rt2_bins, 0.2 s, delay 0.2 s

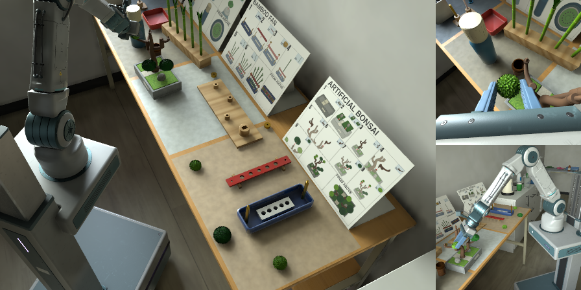R 681 66 197, 65 5 -76, 8 -100 0, 40. Base. Camera -539 -732 1214, 60 21 -77, 34 -94 1

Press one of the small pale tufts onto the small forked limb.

0 127 128 131 128 128 128 129 128 128 128
